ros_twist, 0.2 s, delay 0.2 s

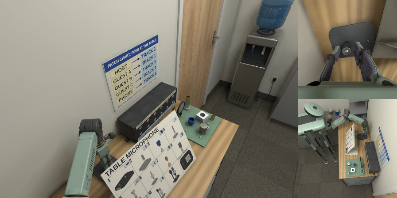R 764 -246 81, 0 0 -100, -96 28 0, 40. Base. Camera 334 35 828, 38 -67 -64, -89 -45 -6

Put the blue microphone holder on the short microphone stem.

twist: {linear: {x: -0.011, y: -0.022, z: 0.067}, angular: {x: -0.09, y: -0.02, z: 0.13}}
gripper: {position: 0.040}
cmd_vel: {linear: {x: 0.000, y: 0.000}, angular: {z: 0.00}}
